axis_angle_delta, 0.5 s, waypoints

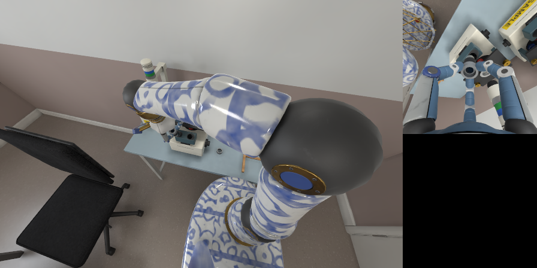R 308 346 266, 31 -3 -95, 95 12 30, 27, tips 0 -22 146, 18 10 146, -19 11 145. Base. Camera 10 165 717, 55 11 -83, 19 -98 0

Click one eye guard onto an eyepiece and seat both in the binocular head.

position: 0.5 0.0 -0.6; gripper: 1.2; thumb: 0.0 1.7 -0.7; index: -2.1 -1.2 -1.2; middle: 2.0 -1.2 -1.2
base: 0.0 0.0 0.0
